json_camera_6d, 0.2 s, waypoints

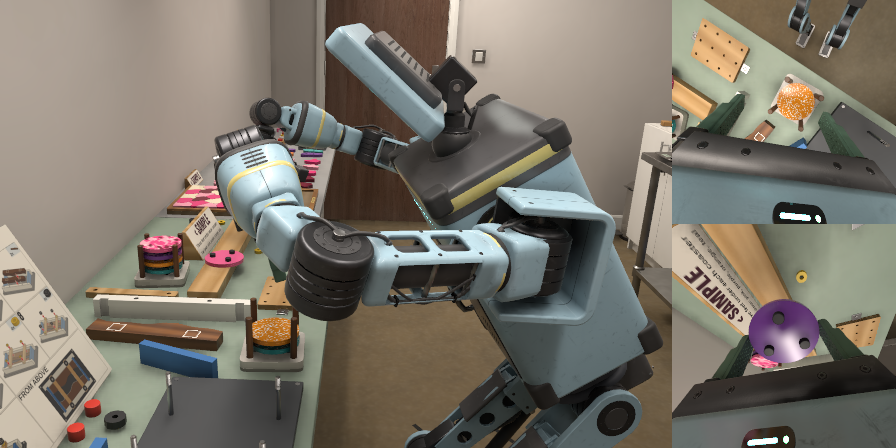R -226 -80 1627, -23 97 -1, 95 22 -21, 91. L -111 56 1124, 18 81 56, 28 50 -82, 104. Base. Camera 604, 2 -95 -32
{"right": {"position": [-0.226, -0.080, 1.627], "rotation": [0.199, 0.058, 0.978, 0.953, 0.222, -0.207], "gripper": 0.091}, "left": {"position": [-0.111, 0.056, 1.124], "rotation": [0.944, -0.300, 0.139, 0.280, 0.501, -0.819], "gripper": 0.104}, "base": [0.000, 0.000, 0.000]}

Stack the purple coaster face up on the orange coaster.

{"right": {"position": [-0.220, -0.085, 1.587], "rotation": [0.065, 0.164, 0.984, 0.960, 0.258, -0.107], "gripper": 0.081}, "left": {"position": [-0.112, 0.042, 1.122], "rotation": [0.892, -0.424, 0.159, 0.390, 0.542, -0.744], "gripper": 0.104}, "base": [0.000, 0.000, 0.000]}
